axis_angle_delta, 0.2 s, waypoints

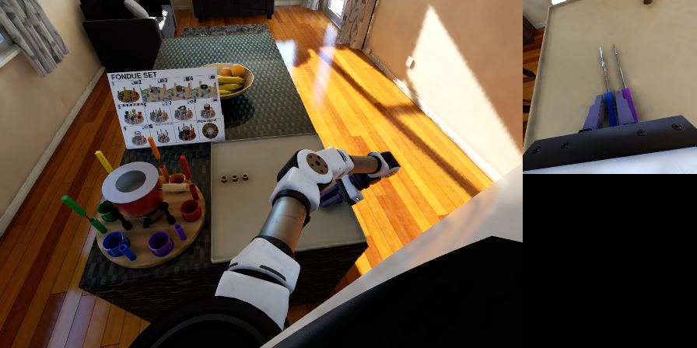R 534 -459 753, 26 65 -71, 92 -38 -1, 21. Base. Camera 237 -39 1434, 57 -33 -76, -50 -87 0

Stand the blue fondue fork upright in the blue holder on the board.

position: 0.0 0.0 0.0; gripper: 0.0
base: 0.0 0.0 0.0
